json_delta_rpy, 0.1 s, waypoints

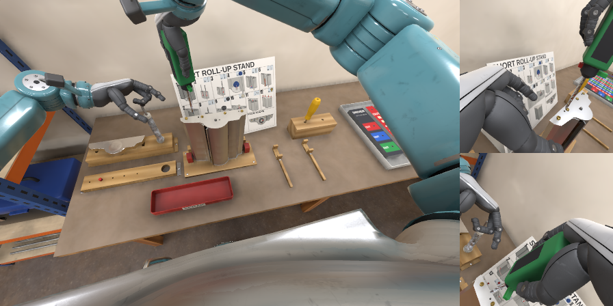R 515 2 411, 4 0 -100, 95 32 3, 36, tips 15 20 124, 23 71 125, 6 71 125. L 527 107 298, -46 -73 -50, -85 53 0, 50, tips 15 -2 124, 15 -91 126, 6 -43 74. Base. Camera 119 -17 625, 53 -13 -84, -24 -97 0

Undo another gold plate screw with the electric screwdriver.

{"right": {"position": {"x": -1.8, "y": -24.7, "z": -4.0}, "rotation": {"roll": 0.0, "pitch": 0.0, "yaw": 0.5}, "grip": 0.22, "thumb": {"thumb_x": 1.5, "thumb_y": 30.9, "thumb_z": -9.9}, "index": {"index_x": -1.5, "index_y": -15.9, "index_z": -4.3}, "middle": {"middle_x": -0.3, "middle_y": -15.5, "middle_z": -5.5}}, "left": {"position": {"x": -0.9, "y": -0.7, "z": 0.5}, "rotation": {"roll": 0.2, "pitch": -0.3, "yaw": 0.5}, "thumb": {"thumb_x": 0.5, "thumb_y": -0.7, "thumb_z": 0.1}, "index": {"index_x": 0.0, "index_y": 0.5, "index_z": -0.8}, "middle": {"middle_x": 0.0, "middle_y": -0.3, "middle_z": -0.9}}, "base": {"forward": 0.1, "left": 0.0, "turn_left": 0.0}}
